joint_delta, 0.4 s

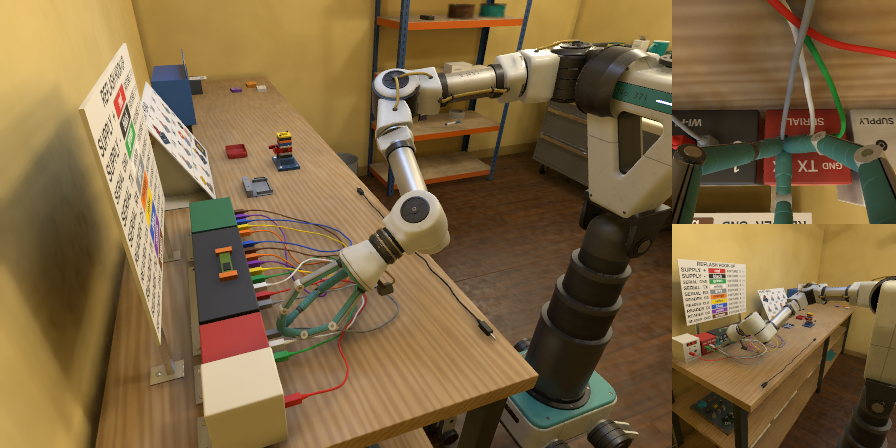R joints 88 21 -115 100 19 -70 49, 753 11 58, 82 -1 -57, 29 86 42, 0, tips 0 -8 199, 7 1 200, -3 1 199. Torso joints 316. Base. Camera 836 505 567, -28 -80 -53, -94 33 0

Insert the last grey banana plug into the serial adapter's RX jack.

R500510502521485485505517t500491500i507506500m489507500 B500500500
